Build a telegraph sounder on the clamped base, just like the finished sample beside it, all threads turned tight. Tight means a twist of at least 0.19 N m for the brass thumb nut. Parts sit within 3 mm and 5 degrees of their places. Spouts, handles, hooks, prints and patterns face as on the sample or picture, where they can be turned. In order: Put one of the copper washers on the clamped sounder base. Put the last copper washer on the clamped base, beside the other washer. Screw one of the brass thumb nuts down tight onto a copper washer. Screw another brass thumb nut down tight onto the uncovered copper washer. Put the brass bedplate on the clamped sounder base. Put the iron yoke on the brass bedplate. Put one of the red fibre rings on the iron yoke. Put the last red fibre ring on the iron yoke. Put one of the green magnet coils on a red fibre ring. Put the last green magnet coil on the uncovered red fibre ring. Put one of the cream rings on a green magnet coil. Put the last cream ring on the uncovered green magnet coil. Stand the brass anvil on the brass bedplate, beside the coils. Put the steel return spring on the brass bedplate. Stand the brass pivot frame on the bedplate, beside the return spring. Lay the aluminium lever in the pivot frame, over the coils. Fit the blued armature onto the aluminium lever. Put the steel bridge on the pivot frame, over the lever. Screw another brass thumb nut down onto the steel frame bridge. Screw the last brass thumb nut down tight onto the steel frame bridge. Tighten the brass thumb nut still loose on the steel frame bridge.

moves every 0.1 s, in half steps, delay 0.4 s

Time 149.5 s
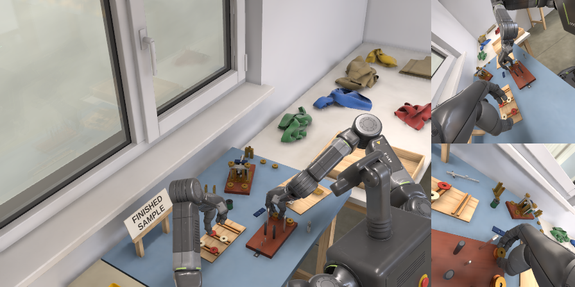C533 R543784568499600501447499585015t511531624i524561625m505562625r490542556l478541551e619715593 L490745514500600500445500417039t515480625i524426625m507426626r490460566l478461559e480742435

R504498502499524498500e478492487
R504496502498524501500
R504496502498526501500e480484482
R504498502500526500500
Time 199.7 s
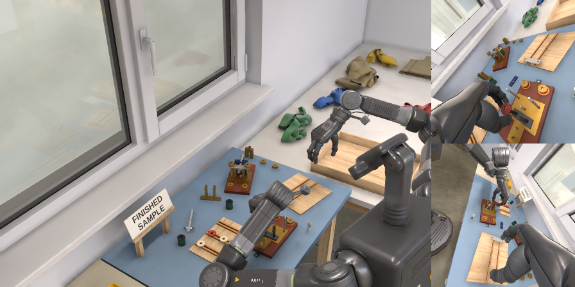C533 R588745600500600500411500455069t515505625i524588625m506589625r490540566l478539559e679715591 L532771548498600503535503406020t515472624i524436625m507437625r490457556l478458551e494762472

hold
L498502497502498499500
L496508498
L498514497
L499518498
L501524497
L501532497
L501534497
L499530498
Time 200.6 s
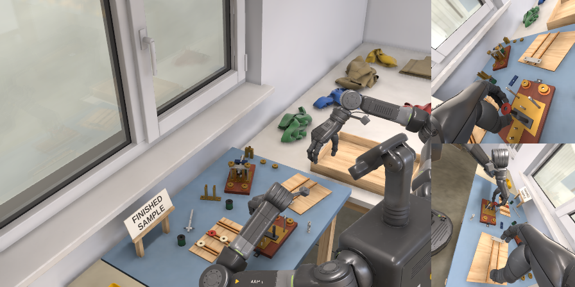C533 R588745600500600500411500455069t515505625i524588625m506589625r490540566l478539559e679715591 L531774547499600503536504407020t515472624i524436625m507437625r490457556l478458551e494764471

L498522497
L501514497500500500500
L501506497
hold
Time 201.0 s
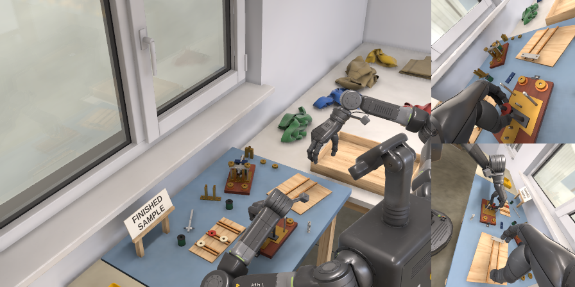C533 R588745600500600500411500455069t515505625i524588625m506589625r490540566l478539559e679715591 L531780548499600503536504407020t515472624i524436625m507437625r490457556l478458551e495767468

Lt500489497i499506498
Lt501487497i499507498m500505499
Lt500490498i499506499m500504499
Lt500497499i500502499m500501499
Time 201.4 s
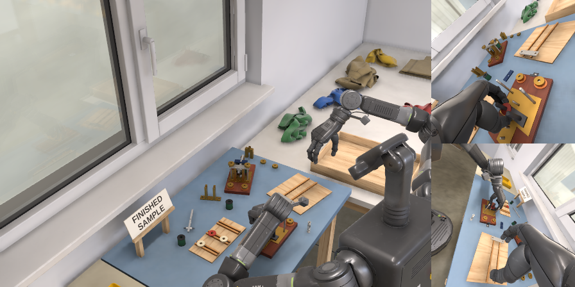C533 R588745600500600500411500455069t515505625i524588625m506589625r490540566l478539559e679715591 L531783548499600503536504407020t515472624i524436625m507437625r490457556l478458551e495768467

Lt500501500i500499500m500500499
Lt500502500i500498500m500499500
Lt500502500i500498500m500498500
Lt500502500i500497500m500497500
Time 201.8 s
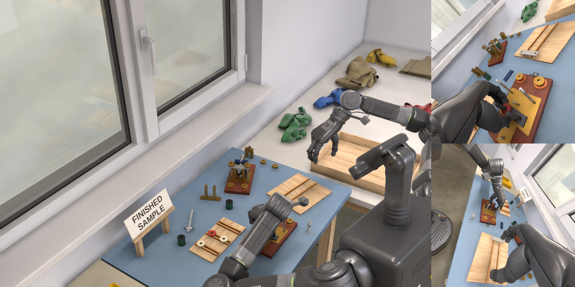C533 R588745600500600500411500455069t515505625i524588625m506589625r490540566l478539559e679715592 L531783548499600503536503407020t515472624i524436625m507437626r490457556l478458551e495768467

Lt500505500i500495500m500493500r500501501l500501501
Lt500506500i500494500m500493500r500500503l500502504
Lt500504500r500501504l500501503
Lt500501500r500501503l501501505
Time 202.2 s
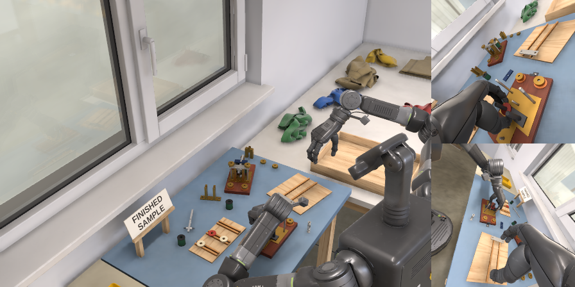C533 R588745600500600500411500455069t515505625i524588625m506589625r490540566l478539559e679715591 L531783548499600503536503407025t515474624i524434625m507435625r490457556l478458551e495768467

Lr500503504
Lr500502504l501501504
Lr500502503l500500502
Lr500500502l500500502
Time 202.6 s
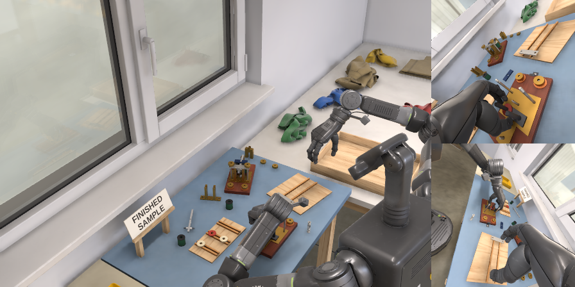C533 R588745600500600500411500455069t515505625i524588625m506589625r490540566l478539559e679715591 L531783548499600503536503407037t515479624i524427625m507428625r490458560l478460554e495768467

Lr500500502
L501496497
L501490497e495490503
L499480498r500499501
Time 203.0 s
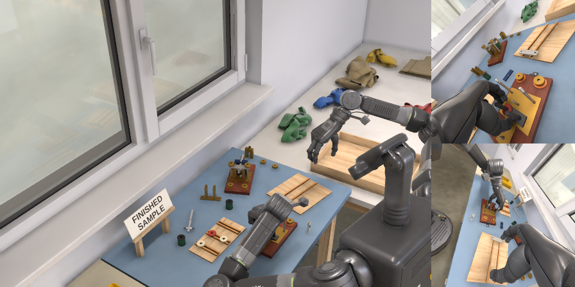C533 R588745600500600500411500455069t515505625i524588625m506589625r490540566l478539559e679715591 L531783548499600503536503407037t515479624i524427625m507428625r490460565l479461559e495768467

L496466498500502500500
L490456499500506500500
L474464499500516500500
L453476500500526500500
L440492501500532500500
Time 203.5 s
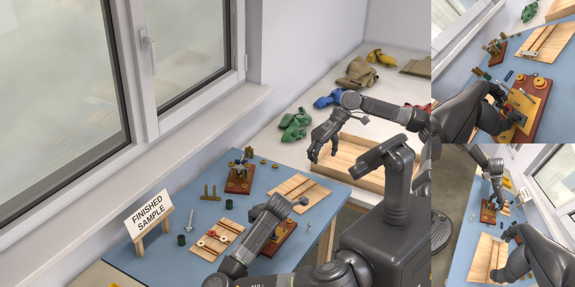C533 R588745600500600500411500455069t515505625i524588625m506589625r490540566l478539559e679715592 L531779548499600503536503407037t515479624i524427625m507428625r490460566l479461560e494766468

L437502503502534499500
L434508502502536499500
L436510501500536500500
L435510504500536500500
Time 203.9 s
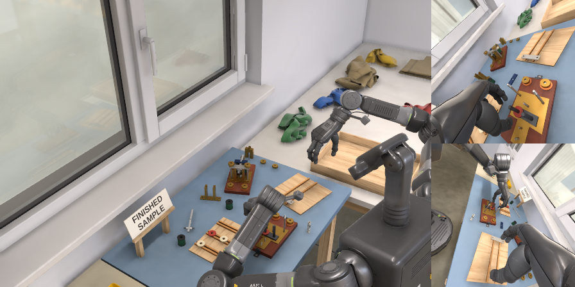C533 R588745600500600500411500455069t515505625i524588625m506589625r490540566l478539559e679715591 L525774548499600503523503403037t515479624i524427625m507428625r490460566l479461560e491762463

L437508503500536500500
L437508503501538502500
L437508503501538502500
L438508502500536500500
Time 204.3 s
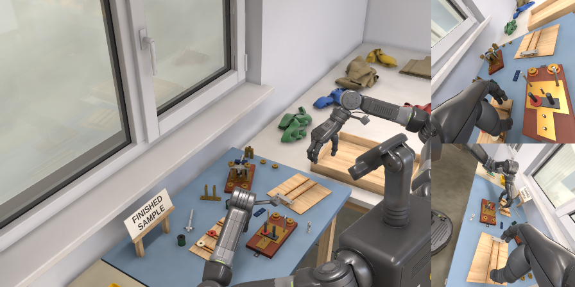C533 R588745600500600500411500455069t515505625i524588625m506589625r490540566l478539559e679715591 L511776549500600503497503400037t515479624i524427625m507428625r490460566l479461560e489761455

L441508502500534500500
L450506502501528502500
L461504500501524502500
L474502499500516500500
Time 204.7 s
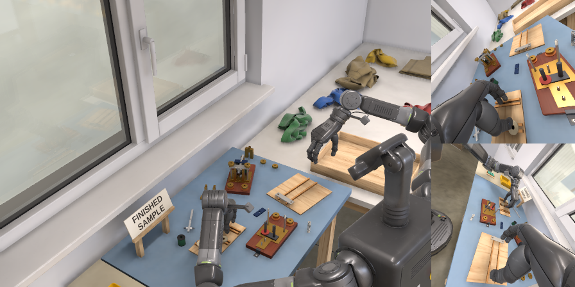C533 R588745600500600500411500455069t515505625i524588625m506589625r490540566l478539559e679715591 L497779550501600502471503404037t515479624i524427625m507428625r490460566l479461560e488760455

L484502500500510500500
hold
L499498498
hold
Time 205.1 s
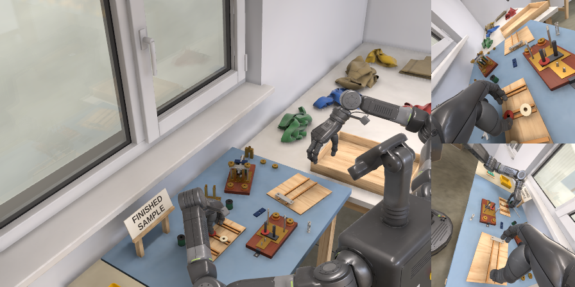C533 R588745600500600500411500455069t515505625i524588625m506589625r490540566l478539559e679715591 L488780551502600502452503412037t515479624i524427625m507428625r490460566l479461560e488758459

hold
hold
hold
hold
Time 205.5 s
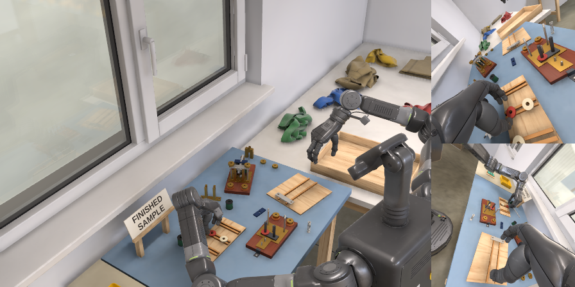C533 R588745600500600500411500455069t515505625i524588625m506589625r490540566l478539559e679715591 L486780551502600502450503413037t515479624i524427625m507428625r490460566l479461560e488758460

L501504497
L500512496
L500522496
L501528497503500501500
L501524497
L499516498
L499506498
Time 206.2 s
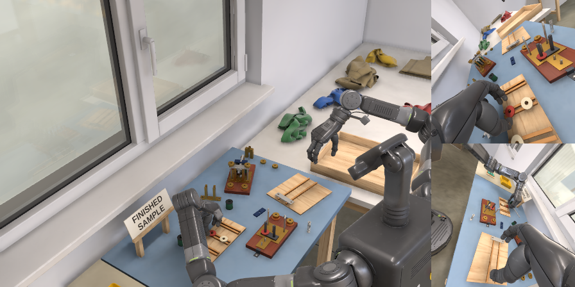C533 R588745600500600500411500455069t515505625i524588625m506589625r490540566l478539559e679715591 L486783551502600502450503413037t515479624i524427625m507428625r490460566l479461560e489759459

hold
hold
Lt500495500i499505500m500505500
hold
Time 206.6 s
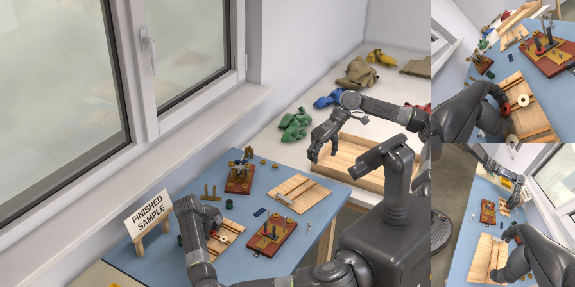C533 R588745600500600500411500455069t515505625i524588625m506589625r490540566l478539559e679715591 L486787551502600503450504413037t515479624i524427625m507428625r490460566l479461560e489761458

Lt500495500i500505500m500505500
Lt500495500i500505500m500505500
Lt500495500i500505500m500505500
Lt500495500i500505500m500505500
Lt500499500i500503500m499500500
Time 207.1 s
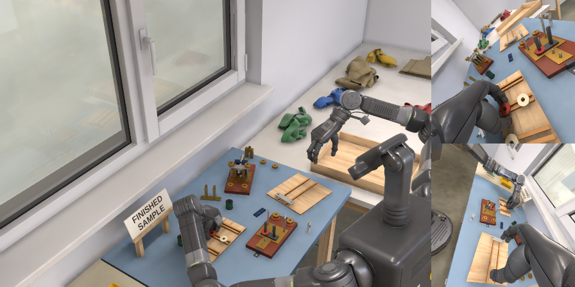C533 R588745600500600500411500455069t515505625i524588625m506589625r490540566l478539559e679715591 L486787551502600503450504413028t515475624i523432625m507433625r490460566l479461560e489761458

Lt501494498i500502499m499503498r500500499l500500499
Lt501488496i499504498m499505497r500500497l500500497
Lt501486496i499505498m500506497l501500497
Lt501490498i499504499m500505499r500500497
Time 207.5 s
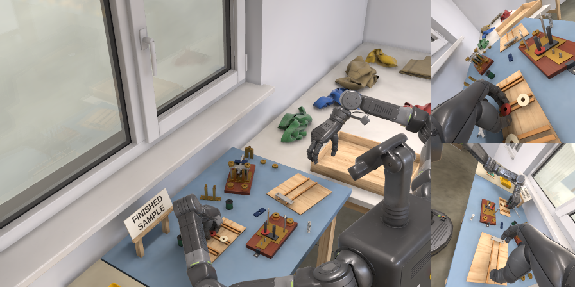C533 R588745600500600500411500455069t515505625i524588625m506589625r490540566l478539559e679715591 L486787551502600503450504413023t515474625i524436626m506436626r490460566l479461560e489761458

L501498497r500500497l501499497
Lm500506498r500500497
Lt500491498r500500497l500500498
Lr500500497l500500498
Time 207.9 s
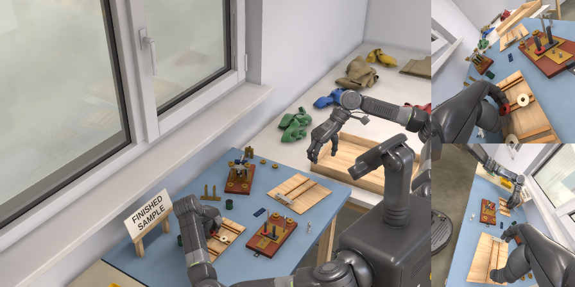C533 R588745600500600500411500455069t515505625i524588625m506589625r490540566l478539559e679715591 L486787551502600503450504413020t515471624i524436625m506436625r490460563l479461557e489761458

L501494497
L501488497r500499497l500499498
L502474499
L503460498500502500500
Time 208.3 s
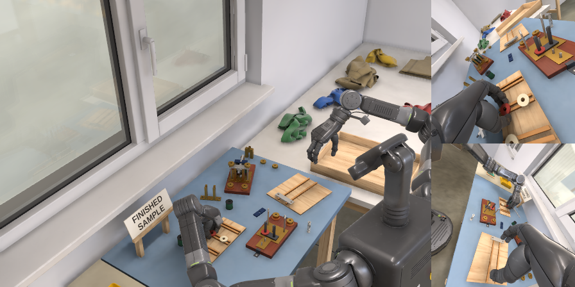C533 R588745600500600500411500455069t515505625i524588625m506589625r490540566l478539559e679715591 L486787551502600503450504413021t515471624i524436625m506436625r490460559l479460554e489761458

L516452495500508500500m500505498r499499499l500499499
L535450493500518500500
L555456491500528500500
L566466489500534500500
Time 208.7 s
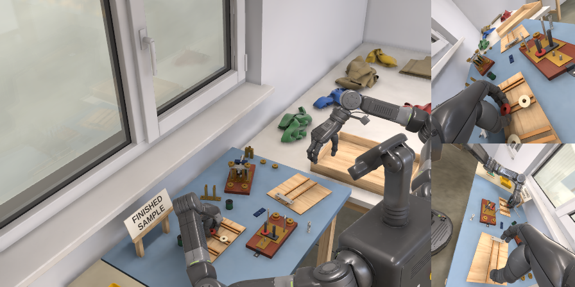C533 R588745600500600500411500455069t515505625i524588625m506589625r490540566l478539559e679715591 L486783551502600503450504414021t515472624i524436625m506436625r491459557l479459552e489760459

L572474488500536500500
L572476488499538498500
L572476488499538498500e503490524
L572476488500536500500
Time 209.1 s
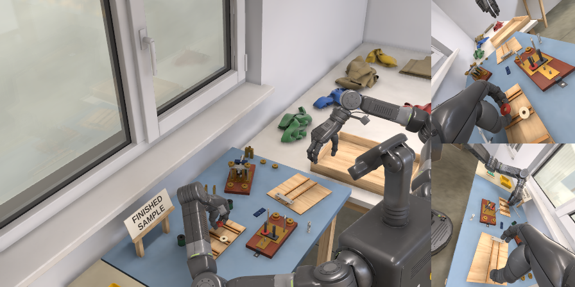C533 R588745600500600500411500455069t515505625i524588625m506589625r490540566l478539559e679715591 L496774549502600503435503424021t515472624i524436625m506436625r490458556l478458551e489757462

L571476486500536500500
L572476488500538500500
L572474488499538498500
L572476488499536498500
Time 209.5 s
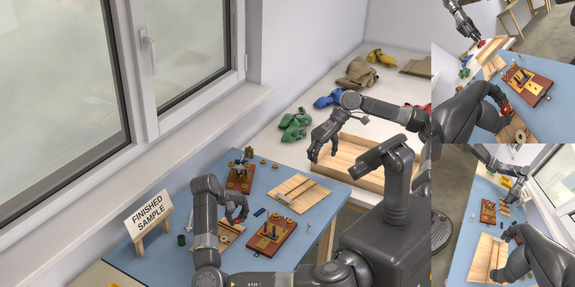C533 R588745600500600500411500455069t515505625i524588625m506589625r490540566l478539559e679715592 L511770547502600502417503444021t515472624i524436625m506436625r490458556l478458551e489756466

L569480487500536500500
L566486486500534500500
L554504489500528500500
L535530493499518498500
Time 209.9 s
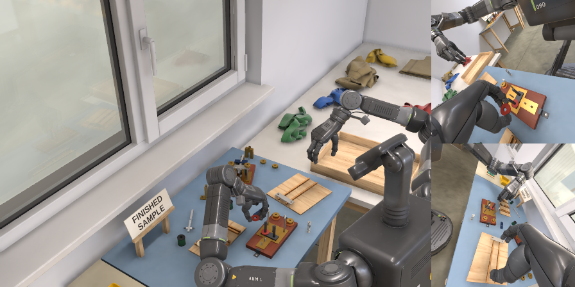C533 R588745600500600500411500455069t515505625i524588625m506589625r490540566l478539559e679715592 L528764544503600501404503472021t515472624i524436625m506436625r490458556l478458551e492755474

L518540494499510498500
L504532495
L501518497
hold
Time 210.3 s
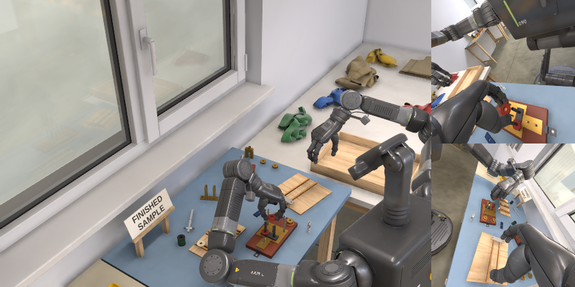C533 R588745600500600500411500455069t515505625i524588625m506589625r490540566l478539559e679715591 L538766543503600500401503489021t515472624i524436625m506436625r490458556l478458551e495756479

L501500497
hold
hold
hold
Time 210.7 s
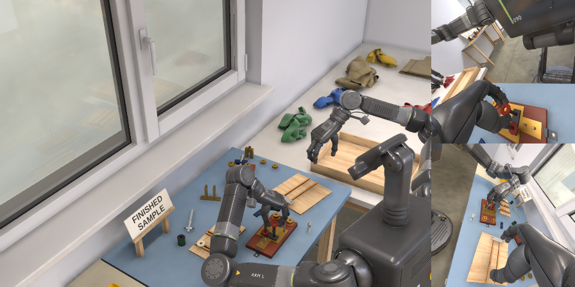C533 R588745600500600500411500455069t515505625i524588625m506589625r490540566l478539559e679715592 L539771543503600500401503490021t515472624i524436625m506436625r490458556l478458551e495759479

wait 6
L499504498
L499510498503498501500
L500514496
L500516496500500500500
L501524497t499491498r500499499
L501534497
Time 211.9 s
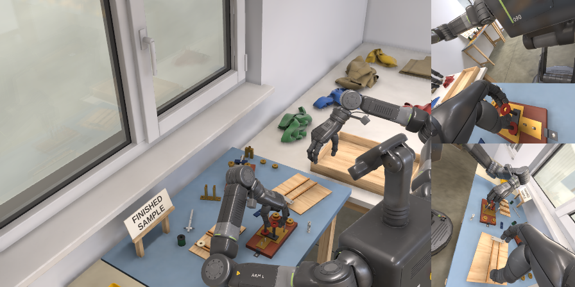C533 R588745600500600500411500455069t515505625i524588625m506589625r490540566l478539559e679715591 L539772543503600500401503490021t515472624i524436625m506436625r490458556l478458551e495760478

L499534498
L499530498
L501522497
L501514497
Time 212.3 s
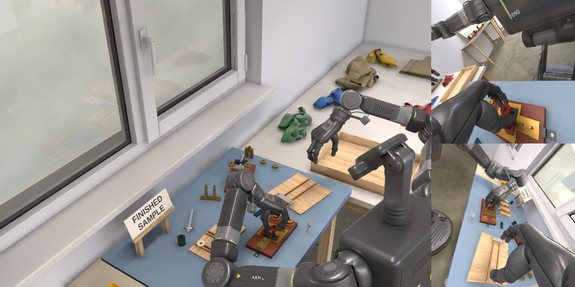C533 R588745600500600500411500455069t515505625i524588625m506589625r490540566l478539559e679715591 L539778543503600500401503490021t514472624i523437625m506436625r490458556l478458551e496763477

L501506497
hold
Lt501489497i499505499m500506498
Lt502487497m500507498
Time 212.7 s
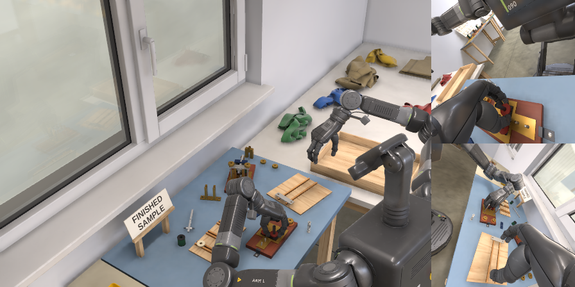C533 R588745600500600500411500455069t515505625i524588625m506589625r490540566l478539559e679715592 L539783543503600500401503490021t514472624i523437625m506436625r490457556l478458551e496765475

Lt501490498i499504499m500505498
Lt500497499i500501499m500502499
Lt500501500i500499500m500499500
Lt500502500i500499500m500499500
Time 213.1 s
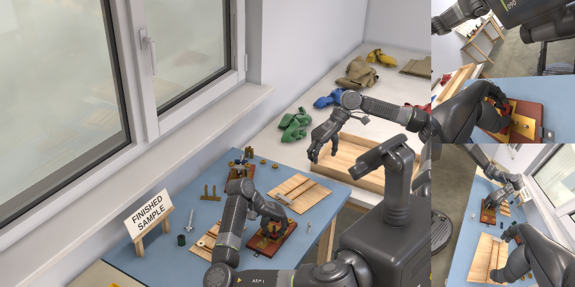C533 R588745600500600500411500455069t515505625i524588625m506589625r490540566l478539559e679715592 L539783543503600501401503490021t513472624i523437625m507436625r490457556l478458551e496765475

Lt500503500i500498500m500498500
Lt500503500i500498500m500498500
Lt500507500i500494500m500494500r500501501l500501501
Lt501509501i500494500m500494500r500503503
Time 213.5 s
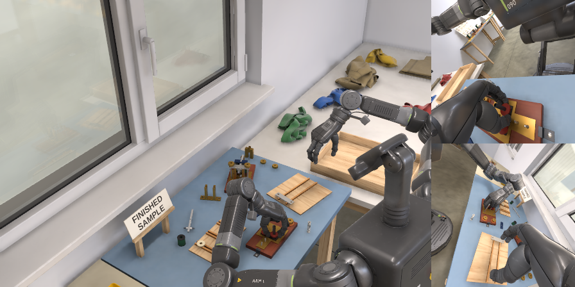C533 R588745600500600500411500455069t515505625i524588625m506589625r490540566l478539559e679715592 L539783543503600501401503490023t513473624i523435625m507434626r490457556l478458551e496765475

Lt502509501i500495500r500502506l501502505
Lt502504500r500501504l501501504
Lt501499500r500500503
Lr500499504l500500502
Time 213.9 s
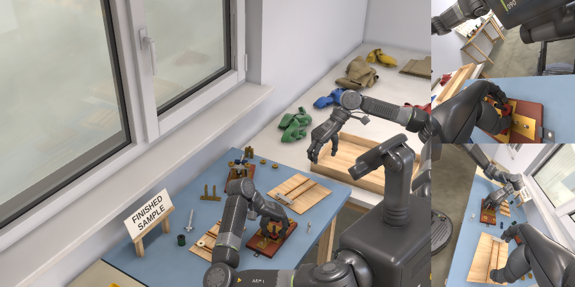C533 R588745600500600500411500455069t515505625i524588625m506589625r490540566l478539559e679715592 L539783543503600500401503490034t514478624i524430625m507429626r490459557l478459552e497765475

Lt500498500
Lr500500502l500500502
L499498498r500500502l500500502
L499496498
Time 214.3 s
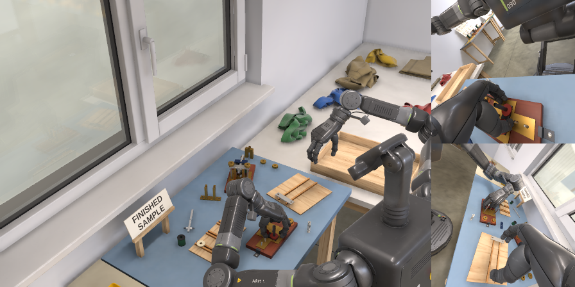C533 R588745600500600500411500455069t515505625i524588625m506589625r490540566l478539559e679715592 L539783543503600500401503490038t515480624i524428625m507427626r490460562l479460556e497765475

L499490498r500500501
L501480497l501500501
L501464497
L501448497
L499428498
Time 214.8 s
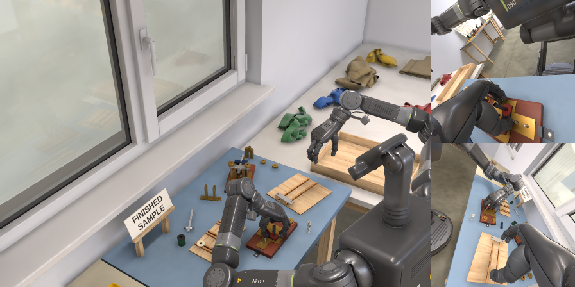C533 R588745600500600500411500455069t515505625i524588625m506589625r490540566l478539559e679715591 L539782543503600500401503490038t515480624i524428625m507427626r490459566l478460559e496765475

L497414502500498500500t500499500e492450521
L482420520500488500500
L465444539500478500500
L452478556501470502500
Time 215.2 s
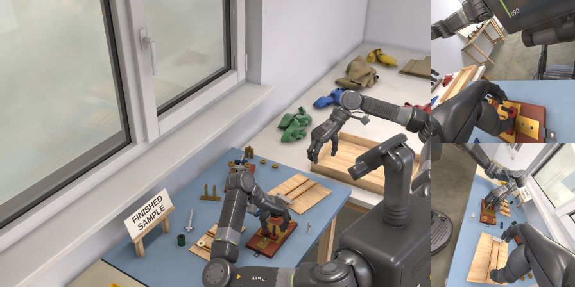C533 R588745600500600500411500455069t515505625i524588625m506589625r490540566l478539559e679715591 L539773543503600500401503490038t515480624i524428625m507427626r490460566l479460559e496760478

L446504565501464502500
L442518567501462502500
L443520569501462502500
L443522569499462503500
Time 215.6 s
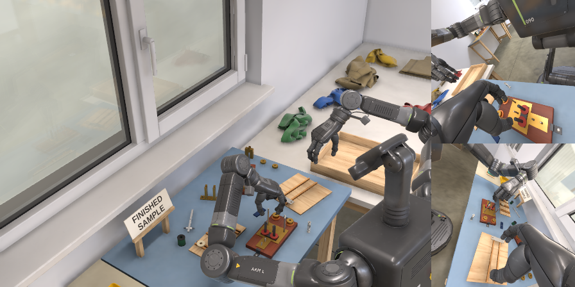C533 R588745600500600500411500455069t515505625i524588625m506589625r490540566l478539559e679715592 L532761551503600501403503476037t516479624i524428625m507427626r490460566l479460559e495751483

L443522569499462503500
L445522568501464502500
L443522569502462503500
L444522566500464504500
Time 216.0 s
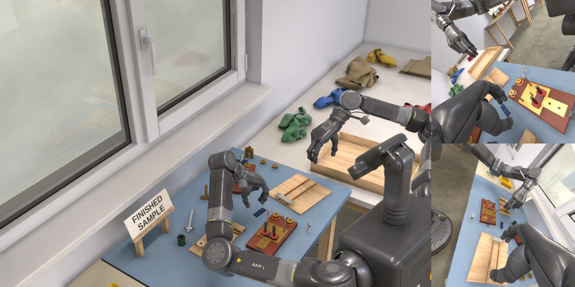C533 R588745600500600500411500455069t515505625i524588625m506589625r490540566l478539559e679715592 L520765566502600500413502450037t516479624i524428625m507427626r490460566l479460559e497749487

L446520562499466503500
L458526551501472502500
L470532536501480502500
L482530517502488503500
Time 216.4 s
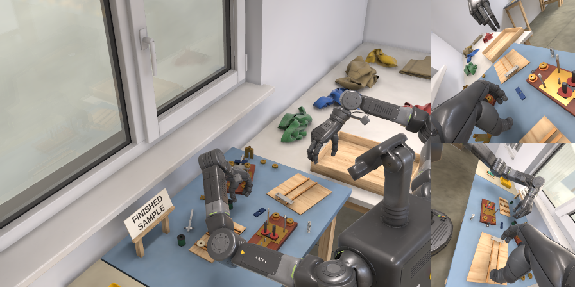C533 R588745600500600500411500455069t515505625i524588625m506589625r490540566l478539559e679715591 L509770580501600500429500429037t516479624i524428625m507427626r490460566l479460559e501746494

L493522504
L499512498e498502497
hold
hold
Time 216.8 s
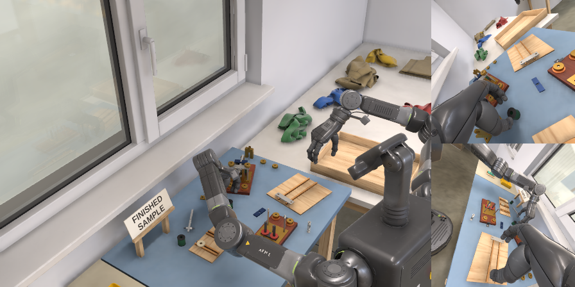C533 R588745600500600500411500455069t515505625i524588625m506589625r490540566l478539559e679715591 L502776589500600500441500419037t516479624i524428625m507427626r490460566l479460559e505744499

hold
hold
hold
hold
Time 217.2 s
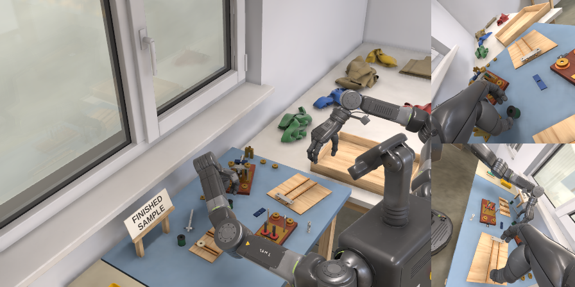C533 R588745600500600500411500455069t515505625i524588625m506589625r490540566l478539559e679715591 L502777589499600500441500419037t516479624i524428625m507427626r490460566l479460559e505744498

hold
L500498496
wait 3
L501506495499500498500
L501516495
L500528496
L500532496
L500530496
L501518497
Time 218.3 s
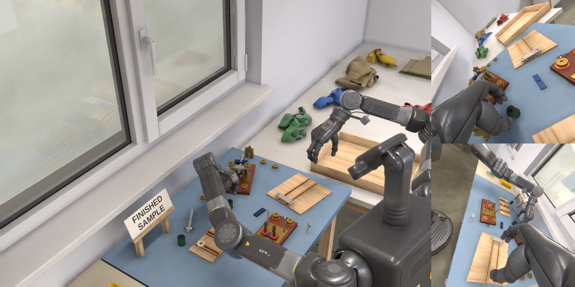C533 R588745600500600500411500455069t515505625i524588625m506589625r490540566l478539559e679715591 L502779588500600500441500419037t516479624i524428625m507427626r490460566l479460559e505746498

L501508497
hold
hold
Lt499497500i500503500m500504500
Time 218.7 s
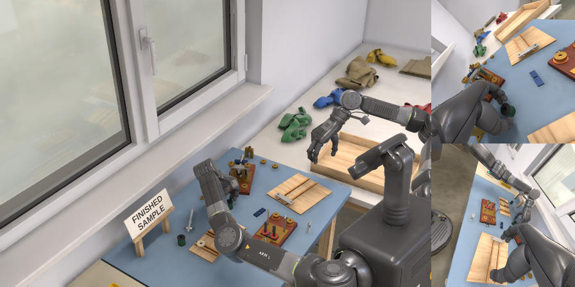C533 R588745600500600500411500455069t515505625i524588625m506589625r490540566l478539559e679715591 L502785588500600500441500419037t516479624i524428625m507427626r490460566l479460559e505749497

L501498497t499495500i500505500m500506500
Lm500506500
Lt500496500i500505500m500506500
Lt500496500i500505500m500506500
Lt500496500i500505500m500506499
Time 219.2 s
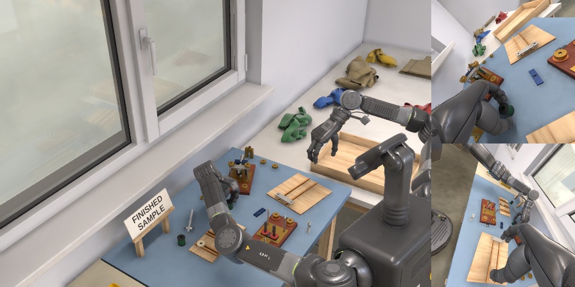C533 R588745600500600500411500455069t515505625i524588625m506589625r490540566l478539559e679715591 L502786588500600500441500419033t515477624i524429625m507429626r490460566l479460559e505749497

Lt500501500i500505500m499500499
Lt501494498i500501499m499503498
Lt501487497i499503499m499506498r500500498l500500498
Lt501485496i499504498m500507498r500500497
